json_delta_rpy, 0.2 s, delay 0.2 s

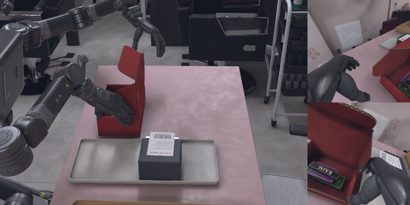R 470 -111 88, 1 31 -95, 100 -5 -1, 79, tips 15 0 124, 20 93 126, 4 94 125, -12 94 122, -27 94 107. L 554 207 156, -4 -47 -88, -96 25 -9, 82, tips 15 2 125, 21 -95 126, 4 -95 125, -12 -96 122, -28 -95 107. Base. Camera 710 -1306 908, -7 84 -54, 100 7 -3

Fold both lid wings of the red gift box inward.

{"right": {"grip": 0.83}, "left": {"rotation": {"roll": -0.1, "pitch": -0.1, "yaw": -0.2}}}
